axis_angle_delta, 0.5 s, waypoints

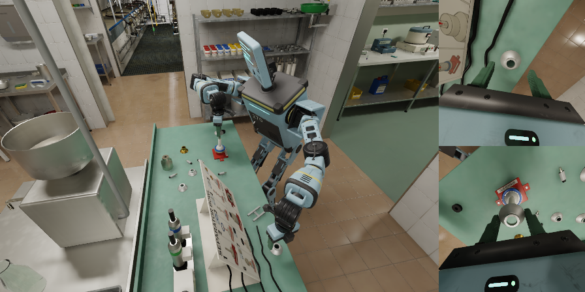R 426 -53 174, 0 0 -100, 66 75 0, 53. L 597 576 57, -1 0 -100, -98 22 1, 70. Base. Camera 1015 780 875, -45 -64 -62, -81 59 -2

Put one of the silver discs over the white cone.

right position: -0.1 0.1 -3.3; rotation: 0.56 0.28 0.78 0.4; gripper: 4.3
left position: 0.0 -0.1 0.1
base: 0.0 0.0 0.0
